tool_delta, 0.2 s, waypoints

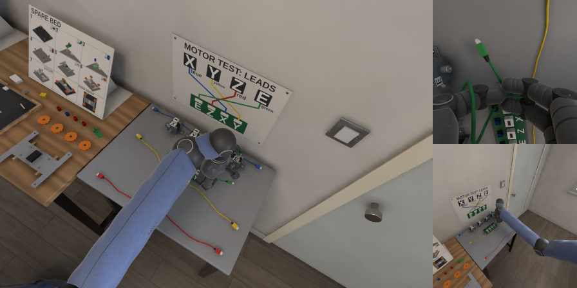R 101 780 357, 3 100 6, -66 6 -75, 0, tips 0 -10 160, 15 5 161, -15 5 161. Base. Camera 838, 12 83 54, 99 -15 0

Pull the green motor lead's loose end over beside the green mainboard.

R531498522500501500500t500506497i500495498m500495497
